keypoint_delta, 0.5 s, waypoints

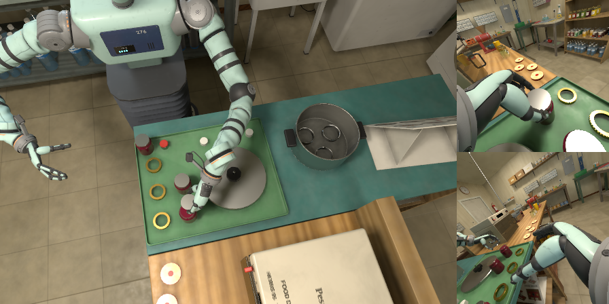R -477 894 345, 96 28 6, 6 0 -100, 81, tips 13 -10 103, 18 89 104, 3 90 105. L -95 961 232, -50 86 -4, -2 3 100, 32, tips 12 -7 104, 13 -67 105, 5 -37 61. Base. Camera 1085, 3 92 39, 100 -3 0

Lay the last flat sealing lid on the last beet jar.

R500500500t500500500i500500500m500500500 L492516491497502479507501489t500499500i500500500m500500501 B500500500
